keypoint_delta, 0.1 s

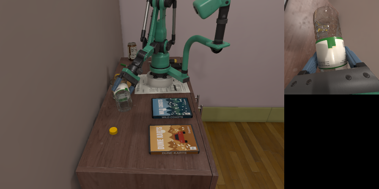R -102 420 681, -51 65 -56, -65 -72 -25, 59. Camera 527, -2 54 84, 100 4 0

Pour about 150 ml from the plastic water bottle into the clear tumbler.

R503493487489510534499520519
